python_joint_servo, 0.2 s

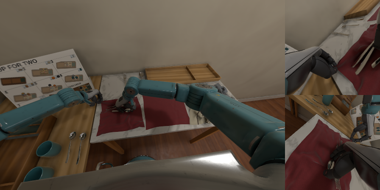R joints 65 9 -83 82 63 -65 -5, 426 52 865, -6 -24 -97, 23 94 -25, 48, tips 15 15 124, 21 78 126, 4 79 125. L joints 56 53 -75 102 38 -46 51, 513 228 871, 1 -9 -100, -98 20 -2, 0, tips 16 -42 121, 21 -56 123, 4 -57 124. Torso joints 353. Base. Camera 127 -10 1402, 60 -8 -79, -13 -99 0
right.servo_j([1.140, 0.156, -1.446, 1.427, 1.093, -1.136, -0.087])
right.gripper.move(0.048)
right.move_thumb(0.015, 0.015, 0.124)
right.move_index(0.021, 0.078, 0.126)
right.move_middle(0.004, 0.079, 0.125)
left.servo_j([0.984, 0.934, -1.318, 1.782, 0.667, -0.809, 0.891])
left.gripper.move(0.000)
left.move_thumb(0.016, -0.042, 0.121)
left.move_index(0.021, -0.056, 0.123)
left.move_middle(0.004, -0.057, 0.124)
torso.move(0.353)
base.move(0.000, 0.000, 0.000)

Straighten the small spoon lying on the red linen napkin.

right.servo_j([1.134, 0.177, -1.447, 1.464, 1.077, -1.141, -0.057])
right.move_thumb(0.016, 0.015, 0.124)
right.move_index(0.022, 0.078, 0.126)
right.move_middle(0.004, 0.078, 0.125)
left.move_thumb(0.016, -0.044, 0.121)
left.move_index(0.021, -0.053, 0.123)
